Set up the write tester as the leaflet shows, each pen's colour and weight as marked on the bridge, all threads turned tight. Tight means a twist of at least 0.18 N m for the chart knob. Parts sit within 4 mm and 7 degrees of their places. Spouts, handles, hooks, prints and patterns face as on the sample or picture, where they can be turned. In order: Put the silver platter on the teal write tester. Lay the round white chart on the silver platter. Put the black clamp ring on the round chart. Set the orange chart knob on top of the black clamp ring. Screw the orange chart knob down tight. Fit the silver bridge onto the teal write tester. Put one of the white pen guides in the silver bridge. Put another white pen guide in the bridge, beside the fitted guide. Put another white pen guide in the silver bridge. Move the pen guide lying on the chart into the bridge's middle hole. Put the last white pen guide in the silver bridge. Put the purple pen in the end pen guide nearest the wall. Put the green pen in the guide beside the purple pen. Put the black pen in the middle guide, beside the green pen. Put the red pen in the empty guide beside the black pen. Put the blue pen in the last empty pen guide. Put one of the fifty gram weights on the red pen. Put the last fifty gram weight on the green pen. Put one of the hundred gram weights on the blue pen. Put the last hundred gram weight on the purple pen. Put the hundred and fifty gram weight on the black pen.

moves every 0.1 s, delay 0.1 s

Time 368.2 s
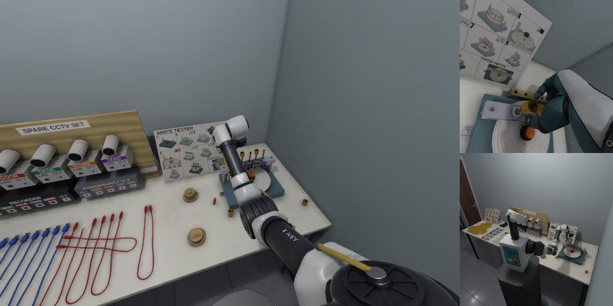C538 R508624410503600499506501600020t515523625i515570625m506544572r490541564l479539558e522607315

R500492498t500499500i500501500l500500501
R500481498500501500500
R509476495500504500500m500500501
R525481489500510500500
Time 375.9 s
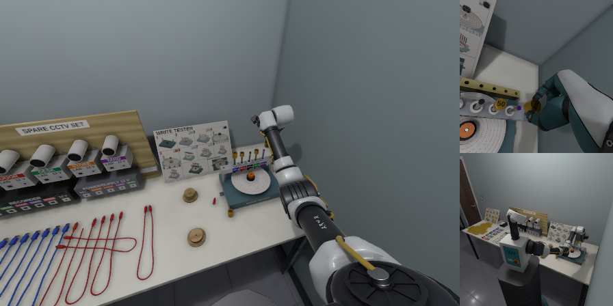C538 R549618421500600499506501600010t515530624i516564625m507545562r490543556l478542551e550598322

hold
hold
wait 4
R500497497
hold
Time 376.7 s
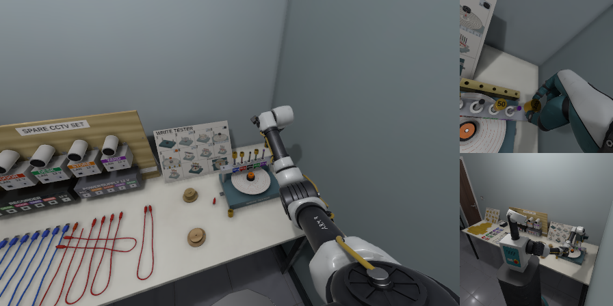C538 R549619421500600500506500600010t515530624i516564625m507545562r490543556l478542551e550599322

hold
hold
R493501497
R488505496
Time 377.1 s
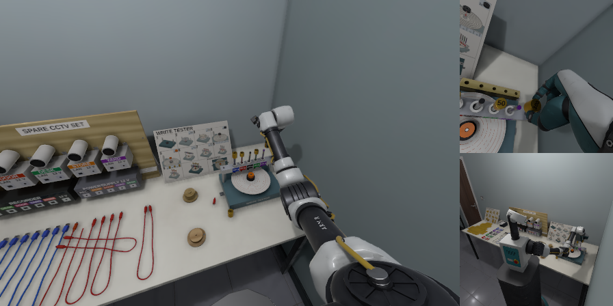C538 R549619421500600500506500600010t515530624i516564625m507545562r490543556l478542551e550599322

R488509496
R494509497
R498509499
R499508500
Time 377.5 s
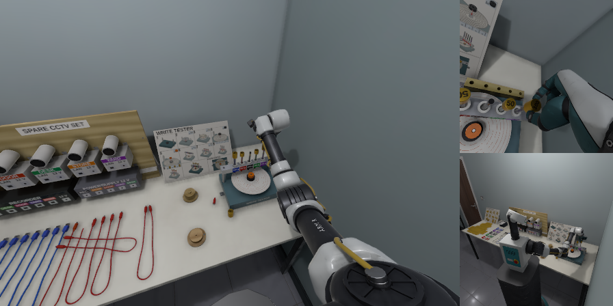C538 R546623420500600500506500600010t515530624i516564625m507545562r490543556l478542551e549601320

R499507501
R499506501t501508498i501491498
R499503501t500503499i500497499
Rt500499500i500501500
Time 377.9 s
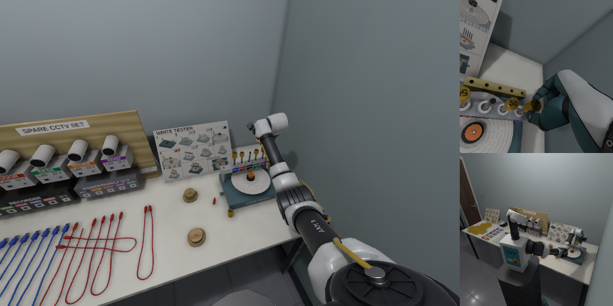C538 R545626421500600500505500600011t515529624i515565626m507545562r490543556l478542551e548602320

Rt500497500i500503500
Rt500495500i500505500
hold
R500498498m500499503r500498502l500499502
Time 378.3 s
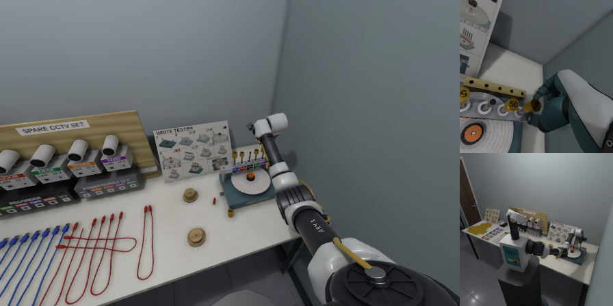C538 R545626422500600500505500600018t515525624i515569625m507545562r490543556l478542551e548602320

Rm500498507r500499504
Rm500499508r500498507l501498506
Rm500499507l501499503
Rm500500502r500500504
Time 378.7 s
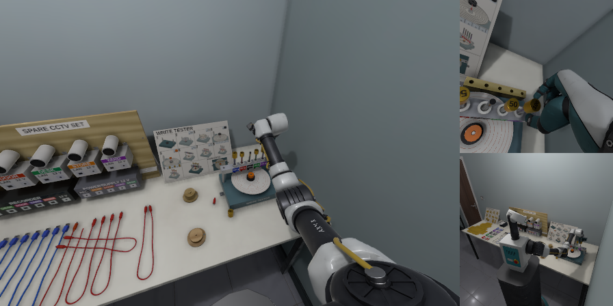C538 R545626421500600500506500600018t515524624i515570626m507543570r490541562l478540556e548602320

Rm500500502r500500502l501499503
Rm500500502r500500502
Rr500500502
R500492498t500498500i500502500m500500502r500500502l500500502
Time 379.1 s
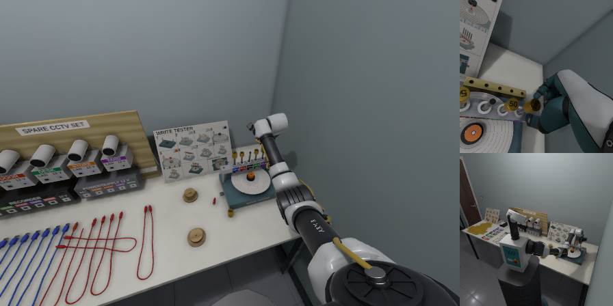C538 R545626421500600500506500600018t515524624i515571626m507543573r490541565l479539559e548602320

R499482498500499500500l500500501
R494475491500495500500t500498500
R485478478500488500500
R476490465500483500500
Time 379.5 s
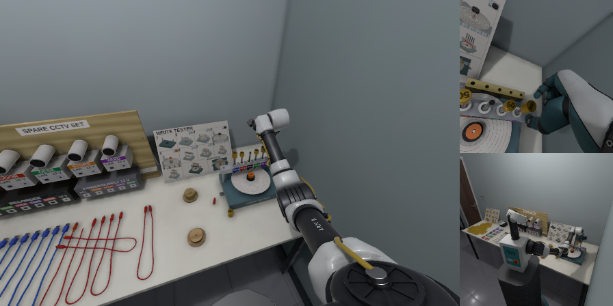C538 R544620418500600500499500600021t515522624i515572626m507543574r490541566l479539560e549602320

R471505458500480500500
R469517456500479500500
R469523457499479500500
R469524457499479501500
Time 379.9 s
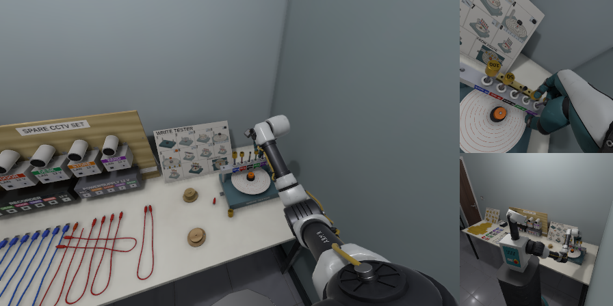C538 R532624403501600501473500596021t515522624i515572626m507543574r490541566l479539560e555612311

R469524457499480501500
R470524457500480501500
R469524456500480500500
R469523456500479500500
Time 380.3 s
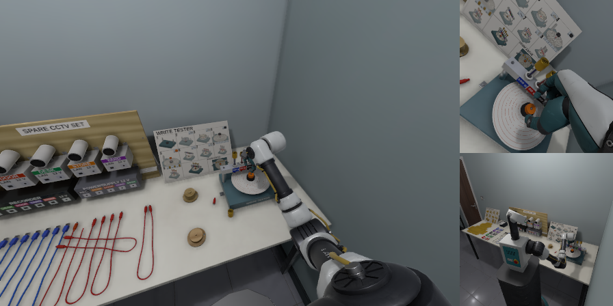C538 R521634387500600501449500586021t515522624i515572626m507543574r490541566l479539560e558620300

R469523457499479500500
R470524458499479500500
R470526459499480501500
R473531463500480501500
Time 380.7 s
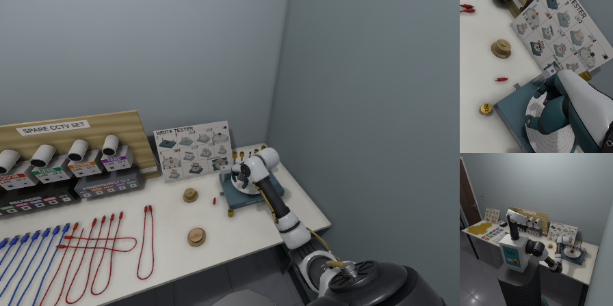C538 R510644372500600500427500569021t515522624i515572626m507543574r490541566l479539560e555627289

R478539469500480500500
R484543477500481500500
R490544485500483500500
R495537493500486500500
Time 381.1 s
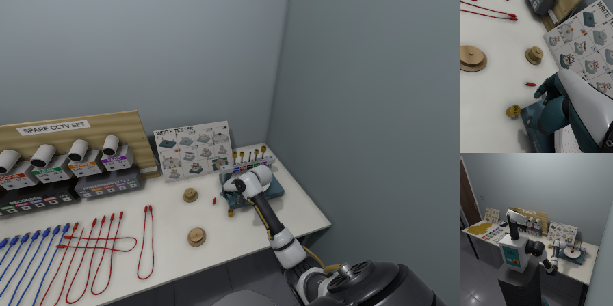C538 R503659363500600500412500548021t515522624i515572626m507543574r490541566l479539560e551632281

R498528497500490500500
R499516499500494500500
R499506499
hold
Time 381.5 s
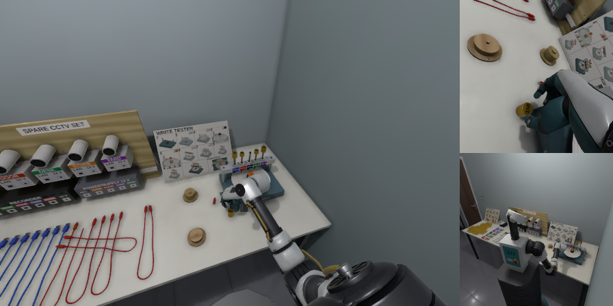C538 R502668362500600500408500539021t515522624i515572626m507543574r490541566l479539560e551632281

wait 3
R499499499
R499499500
hold
R499499500
hold
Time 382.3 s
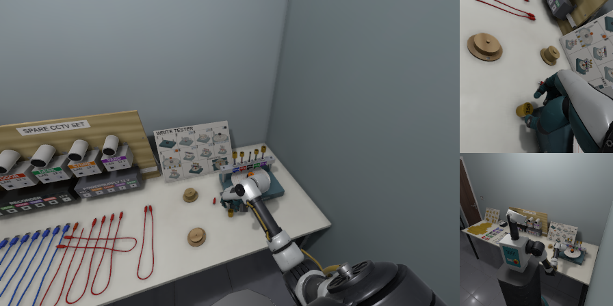C538 R502668362500600500408500540021t515522624i515572626m507543574r490541566l479539560e551632281

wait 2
R500506500
R500514500
R500519499
R499516499t500505500i500495500
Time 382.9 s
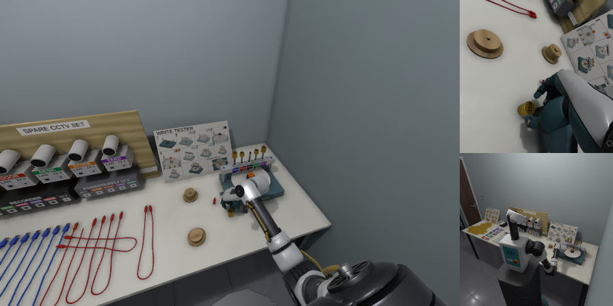C538 R502673362500600500408500540021t515522624i515572626m507543574r490541566l479539560e550632280

R499510499
Rt500505500i500494500
Rt500504500i500494500
R500499499t500499500i500494500
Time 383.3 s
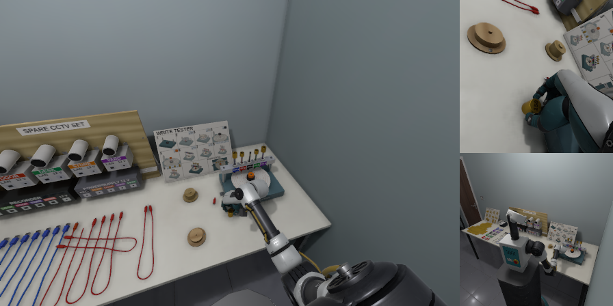C538 R502675362500600500408500540013t515526625i515566626m507543574r490541566l479539560e549633280

Rt500500499i500499500
Rt500505498i500495498r500500499
Rt501512497i501491497m500500497r500500497l500500498
Rt501514497i502487496l501500497
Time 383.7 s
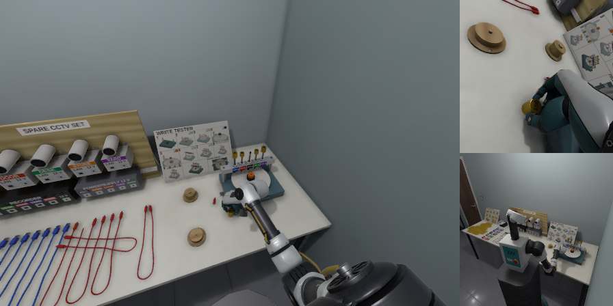C538 R502676362500600500408500540012t515527624i515564625m507543574r490541565l479539559e549633280

Rm500500497r500500497
Rm500500497r500500497l501501497
Rm500500497
R499493500m500500497r500500497l500500498
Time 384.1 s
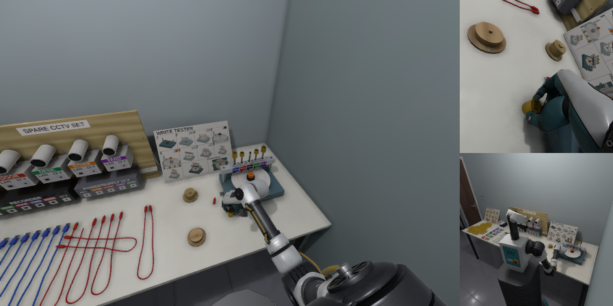C538 R503676362500600500408500540011t515528624i515564625m507543569r490541561l479540555e549633280

R499483500500501500500m500500497r500500497l500500498
R501468504500504500500
R504455509500507500500m500500497r500501497l500501498
R508449517500509500500
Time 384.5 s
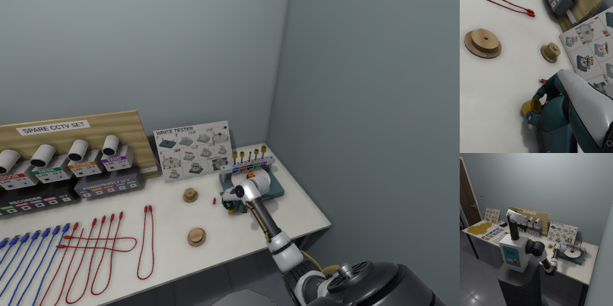C538 R503666364500600500410500544011t515528624i515564625m507543566r490541559l479540553e551632282

R512450526500509500500
R515455533500509500500m500501498r500501498l500501499
R518459538500509500500
R519460540500510500500
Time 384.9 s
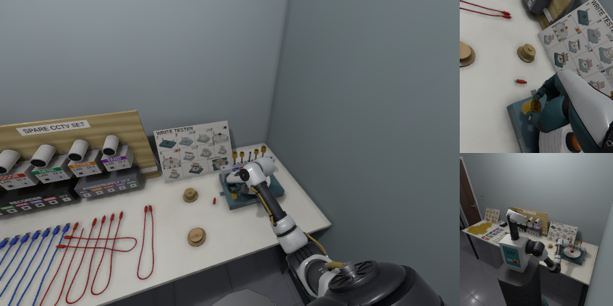C538 R509649375500600500416500554011t515528624i515564625m507544564r490542556l478541551e555625293

R519461540500510500500
R518461539500510500500
R518461539501509500500
R519460539501509500500
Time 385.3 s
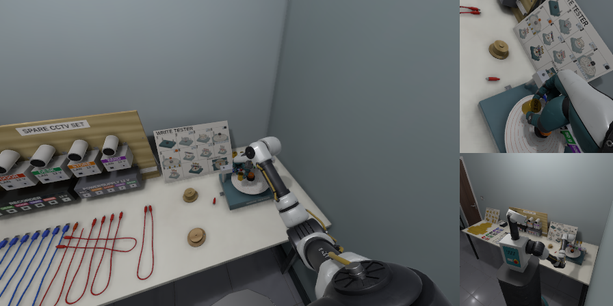C538 R516635391499600500424500565012t515528624i515564625m507544563r490542556l478541551e555616306

R520460539501509499500
R519461538500510499500
R518461539501510500500
R518465538501509500500
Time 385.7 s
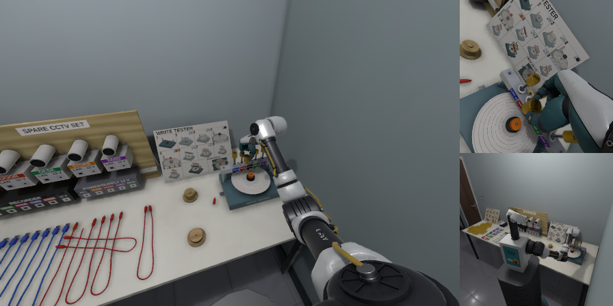C538 R524621406500600500432500574012t515528624i515564625m507544563r490542556l478541551e552604318

R517473535501508500500
R514486527500506499500
R508500516500505499500
R503506506
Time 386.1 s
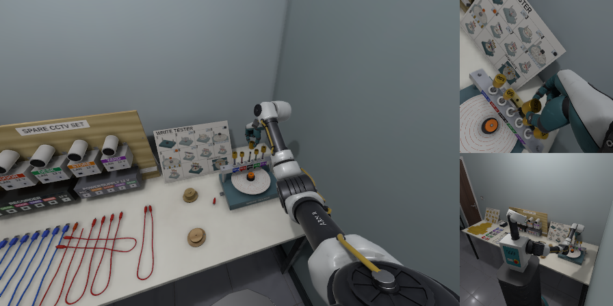C538 R529615417500600499439501579012t515528624i515564625m507544563r490542556l478541551e547594325

R500505500
hold
R499498498501500500500
hold
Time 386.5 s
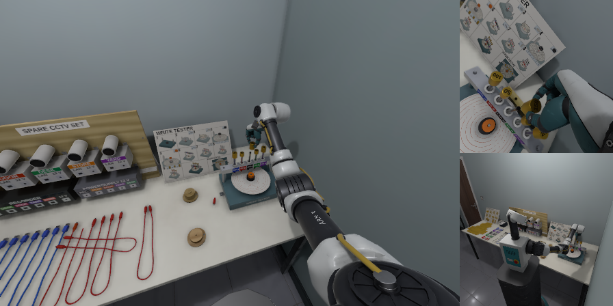C538 R530617418500600500440500580012t515528624i515564625m507544563r490542556l478541551e547594325

hold
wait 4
R500497497
hold
hold
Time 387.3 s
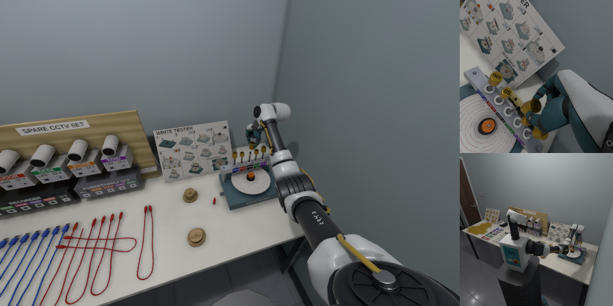C538 R530617418500600500440500580012t515528624i515564625m507544563r490542556l478541551e547595325

hold
R496501494501500500500
R492505490501500499500
R492508489501500499500
R495508493
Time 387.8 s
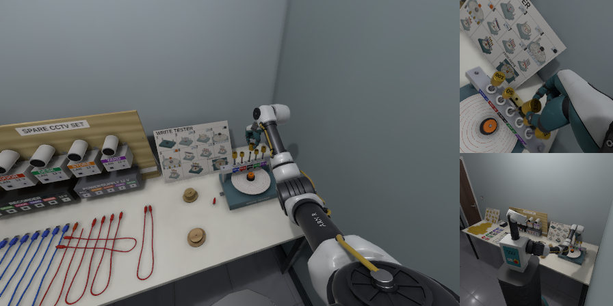C538 R528619416501600501440500580012t515528624i515564625m507544563r490542556l478541551e548598322

R498508497
R498508499
R497506499
R497505499t500509498i501491497r500501500
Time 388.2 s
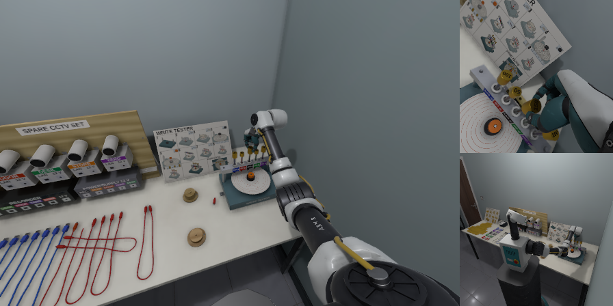C538 R527623415501600501440500580012t515528624i515564625m507544563r490542556l478541551e547600321

R498503499t500503499i500497499
R499500499t500499500i500501500r500499500
Rt500497500i500503500r500499500
R499497498t500496500i500504500
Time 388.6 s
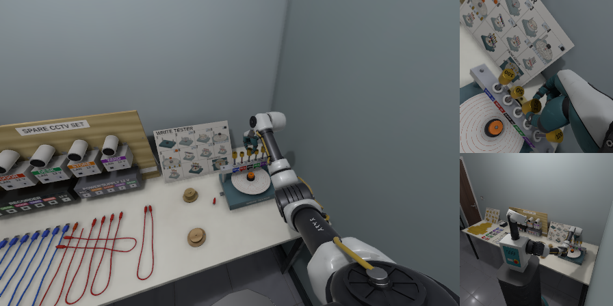C538 R527625416501600501440500580014t515526624i515566625m507544563r490542556l478541551e547600321

hold
Ri500503500m500499503r500499502l500499501
Ri500502500m500500506r500499504l501497503
Rm500499507l501498505
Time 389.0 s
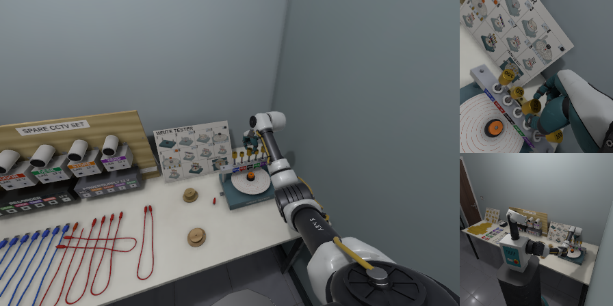C538 R526624416501600501440500580019t515523624i515570625m507544565r490541557l478541552e547600321

Rm499500506r500499506
Rm499500505l500500503
Rm500500502r500500504
Rm500500502r500500502l500500502
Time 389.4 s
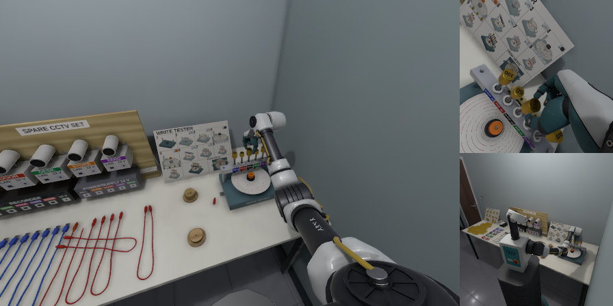C538 R526625416501600501440500580019t515523624i515571625m506543572r491540563l479539557e547600321

Rm500500502r500500502
R500491498l500500502
R500479498
R505466494
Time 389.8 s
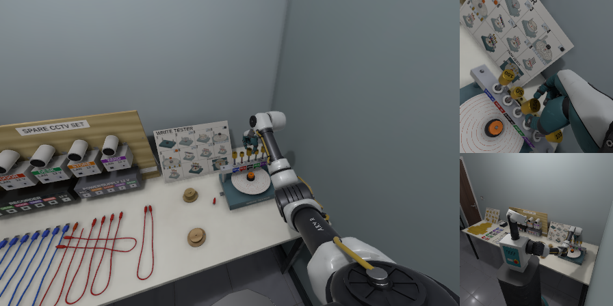C538 R527622415501600501440500580019t515523624i515571625m506543574r491540566l478539559e547600322

R514458485
R524459475
R530465469
R529475471500500500500
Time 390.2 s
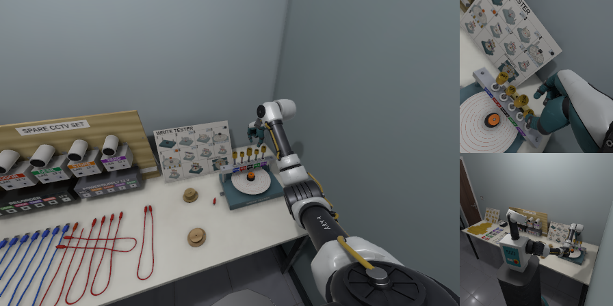C538 R534608408501600502440499580019t515523624i515571625m506543574r491540566l478539559e558598320

R522483477
R512489486
R504494493
hold
